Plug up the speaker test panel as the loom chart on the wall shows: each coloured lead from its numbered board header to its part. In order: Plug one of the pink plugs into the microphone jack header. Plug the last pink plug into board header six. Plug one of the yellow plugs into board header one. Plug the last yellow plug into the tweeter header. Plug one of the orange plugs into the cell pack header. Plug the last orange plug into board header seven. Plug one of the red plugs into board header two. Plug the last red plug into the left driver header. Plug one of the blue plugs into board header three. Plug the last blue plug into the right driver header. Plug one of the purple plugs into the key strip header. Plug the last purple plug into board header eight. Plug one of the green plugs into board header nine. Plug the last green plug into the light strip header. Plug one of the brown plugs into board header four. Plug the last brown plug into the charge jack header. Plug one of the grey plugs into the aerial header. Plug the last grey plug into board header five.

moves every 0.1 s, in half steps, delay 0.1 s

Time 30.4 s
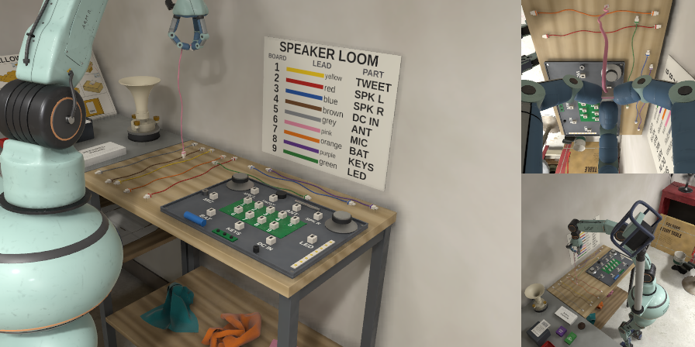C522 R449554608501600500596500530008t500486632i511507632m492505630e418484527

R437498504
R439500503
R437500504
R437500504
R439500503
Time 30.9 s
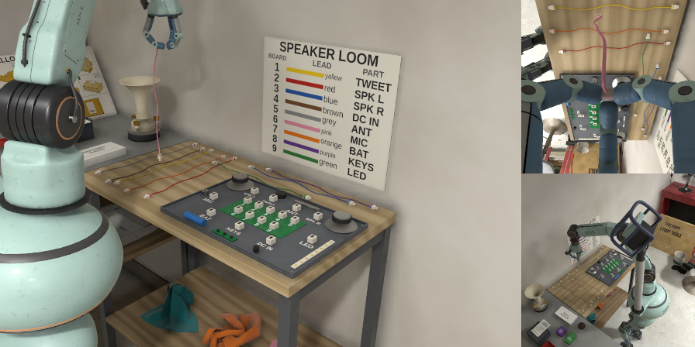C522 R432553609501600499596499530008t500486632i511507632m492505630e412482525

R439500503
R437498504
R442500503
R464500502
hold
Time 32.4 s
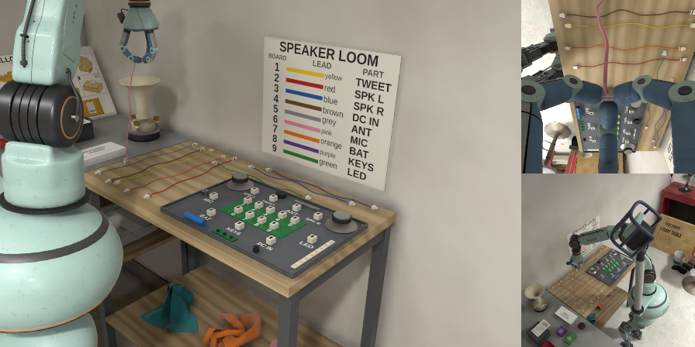C522 R421566604500600499596500530008t500486632i511507632m492505630e409480521

R562542441t500509494i488489487m503498499
R564544439i487489486m504497499
R561546442500500500500i489489487m502498499
R559550446i487488486m503498499
R556556449501500502500
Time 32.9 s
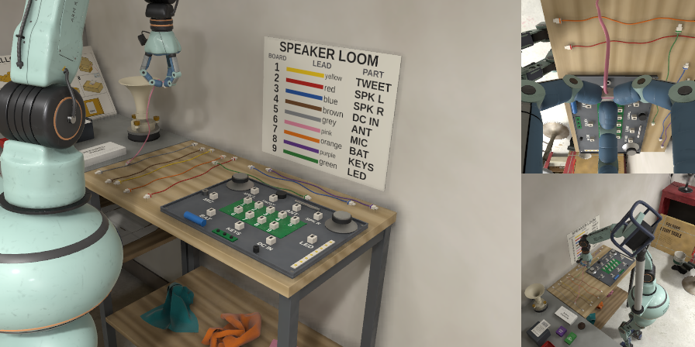C522 R438579588499600500596501529008t500486632i511506632m492505630e414477515

R555562450504500505500
R550566451505500506500i488489486
R547570454507500505500
R546574458507502505500
R542576460507502508500
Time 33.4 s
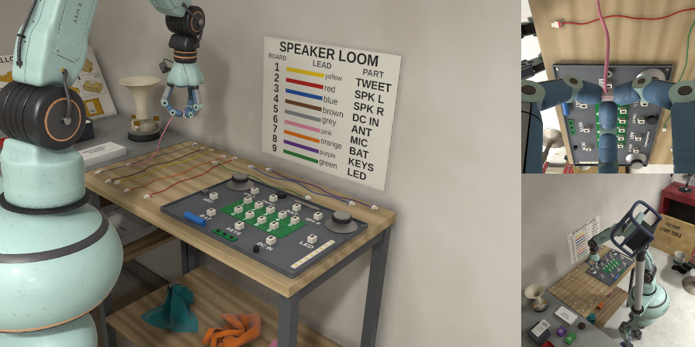C522 R452597575494600505595504529008t500486632i511506632m492505630e422480516

R541582462507500508500t500508495i489489488m501499501
R536580466507500505500t500509494i488489487m502498500
R533580468507500505500i487488486
R530576471505500503500m503498499
R526562478503500503500i488488486
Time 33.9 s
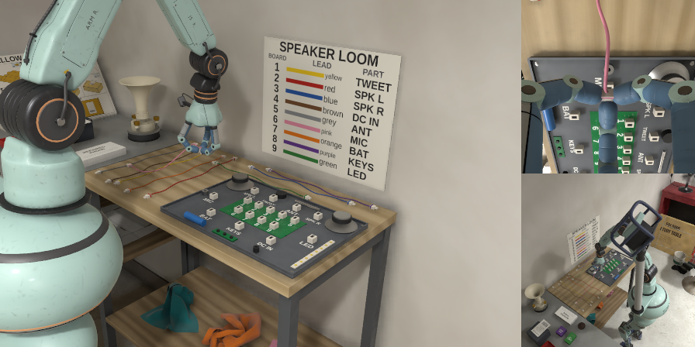C522 R462619566488599511595509529008t500486632i511506632m492504630e437489521

R517546483501500502500
R511532488t500507495i491491490m499500501
R505518493
Rt500507496
R500502500
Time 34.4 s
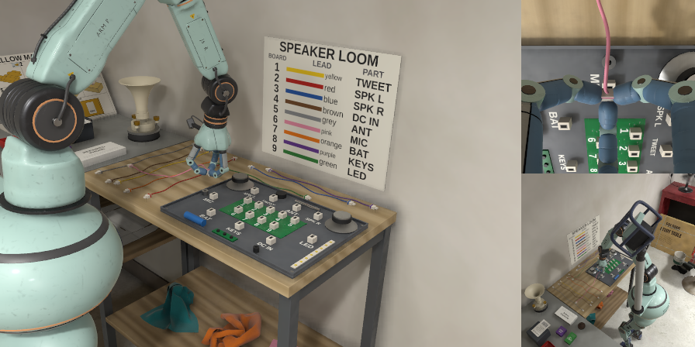C522 R466628562487598512595509529008t500486632i511507632m492505630e442493524

hold
hold
hold
R498518501
R497536503
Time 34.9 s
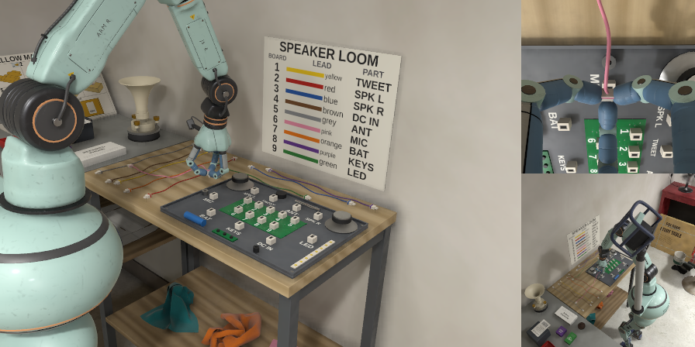C522 R466630562487598512595509529008t500486632i511507632m492505630e443494525

R497546505501500502500
R497546505
R498540501503500500500
R500532500
R503518497
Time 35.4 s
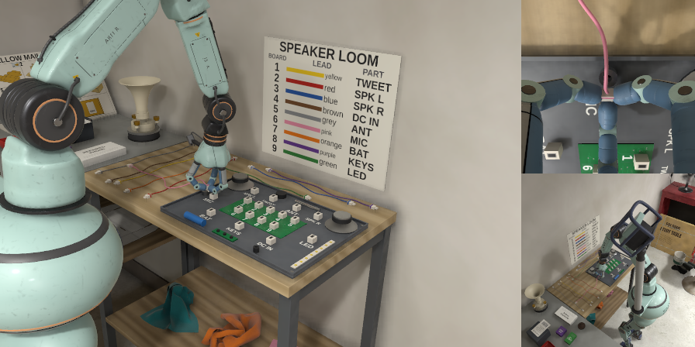C522 R465641563486598513595510530008t500486632i511507632m492505630e448501530

R506506495
R508506493t500508495i489490488m500500502
R508504493t500509494i488489487m501500502
R508504493i487489486m502499501
R508504493
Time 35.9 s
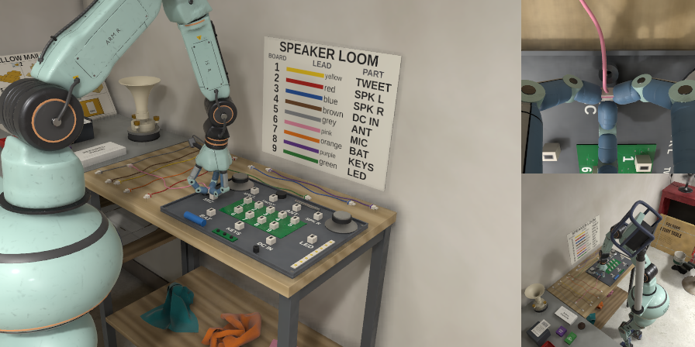C522 R466642562486598513595509530007t500486632i512505632m494503629e449502529

R508504493496500498500m501500501
R506502492493500495500i486490487
R508500493491500489500
R509498492487500485500i486491487m499501502
R509498492484500482500
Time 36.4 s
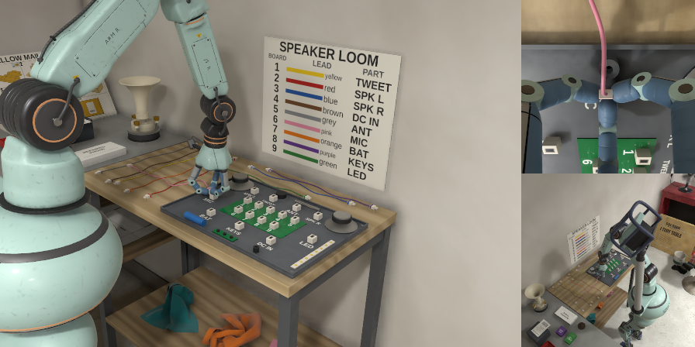C522 R468642561493600506596505529007t500485633i513504631m495503630e446501531

R508498493481500482500i486493488m506496492
R506498495484500485500t501512493i484492488m508495491
R506498495488500486500m505497495
Rt501512493m503498498
hold
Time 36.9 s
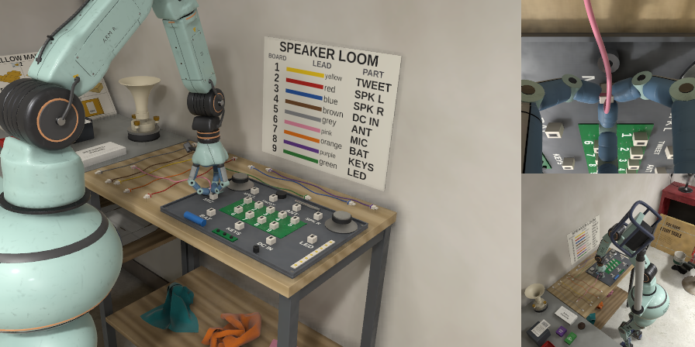C522 R469641560506600494596496529006t500485632i514504632m496502628e442501534

R502500499
R497500503
R497496503
R498492501
R502490499505500506500t501508495i487493490m499499501
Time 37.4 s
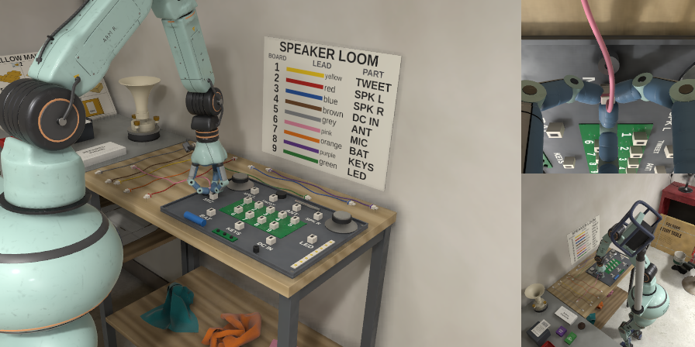C522 R468640561506600494596496529006t500487632i513506632m496503628e441500534

R503488497510500512500
R505490496509500511500i486492489
R506492495m501499499
R506496495m502499499
R505498496
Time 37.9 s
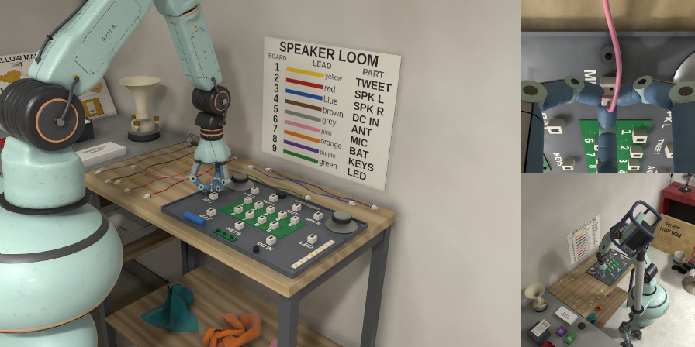C522 R469638560500600500596500529006t500487632i511508632m493503630e443498530

R503500497i488490490
hold
hold
Rm504499498
R500500500503500500500
R500502500513494502500
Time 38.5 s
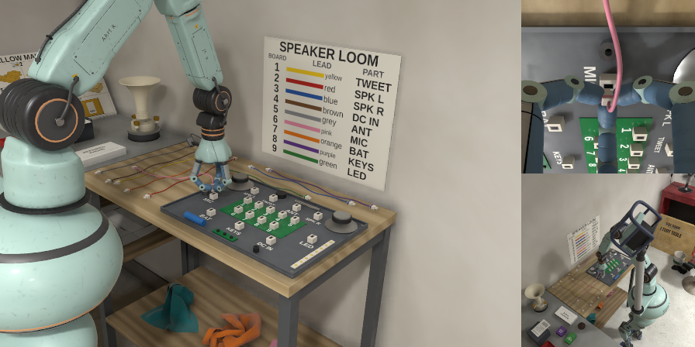C522 R469638560500600500596500529006t500487632i511508632m493503630e443498530

R502504499522490504500
R503506495528490505500
R505508496528490505500
R504504499518492503500i487489488m506498496
R503502500t500507496i488490490m504499498
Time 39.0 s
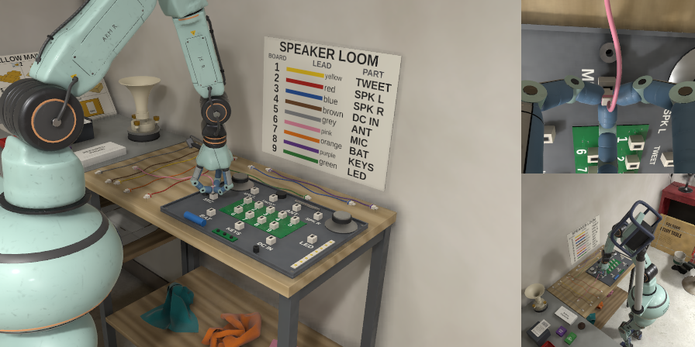C522 R470639559495598520593497536006t500487632i511508632m494503630e448498525

hold
hold
R500502500
R501506502
R501508502
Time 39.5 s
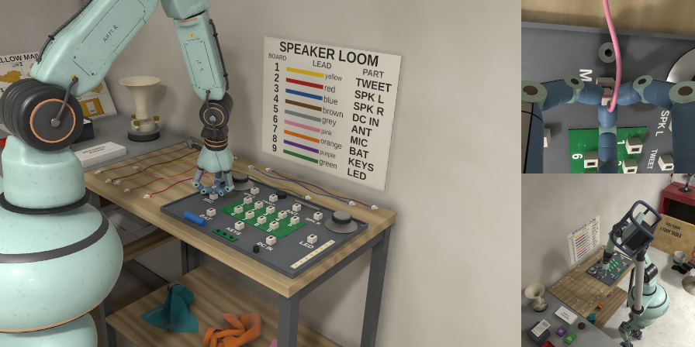C522 R470640560495598522593497537006t500487632i511507632m494503630e449499525

R500506500i488490489m505499497
R500506500t500508495i486489488m506498495
R500508500t500509494i485489486m508497494
Ri485489487m508497494
hold
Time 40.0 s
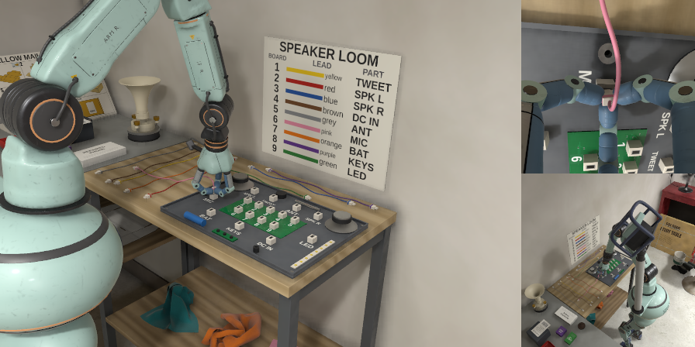C522 R470641560495597522593497537006t500488631i511507632m495504629e449499526

hold
R502506499t500511493i482487483m511495492
R502508499t500512493i481487482m511495491
R502510499
R502512496
R503514497
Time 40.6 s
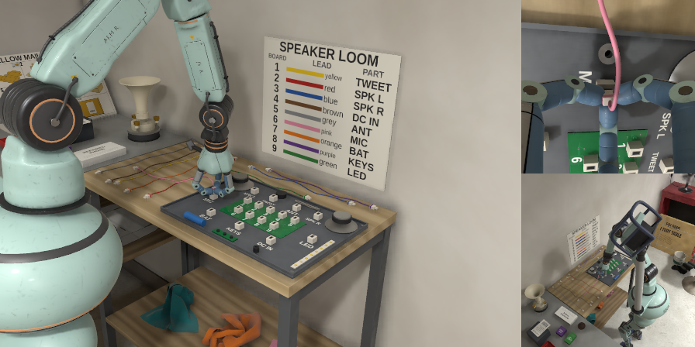C522 R470641560495597522593497537006t500488631i512507632m495504629e449499526

R504514499
Rt500512493i482489486m511493491
R503512497
hold
hold
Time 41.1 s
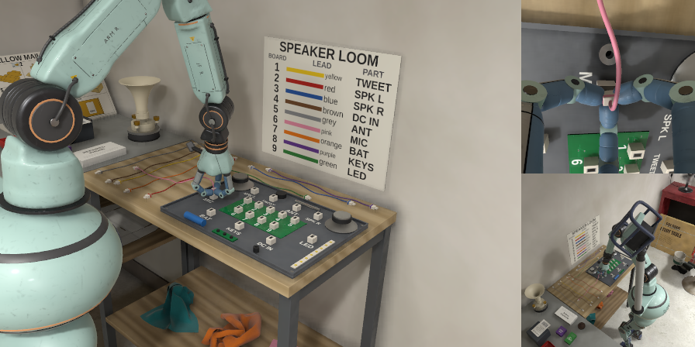C522 R470642560495597522593497537005t500488630i510508632m495504628e450500526

hold
R503506500t500506497i491493494m506496496
R502504499t500500501i500499500m501500500
R502502499t500498500i502501500m498501500
R500500500497500500500t500496500i503501500m497502500
